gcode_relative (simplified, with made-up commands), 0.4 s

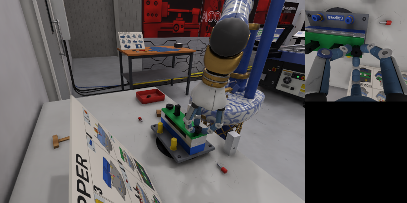R 537 208 124, -5 -17 -98, 70 70 -15, 22, tips 0 -19 146, 17 9 146, -17 10 146. Base. Camera 899 411 394, -60 -67 -44, -75 66 2

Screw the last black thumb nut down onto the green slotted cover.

G91 G1 X0.4 Y0.6 Z0.6 A1.3 B-8.2 C-47.1 S7.2
M100 (index) 0.2 1.1 -0.3
M100 (middle) 0.0 -0.9 -0.3
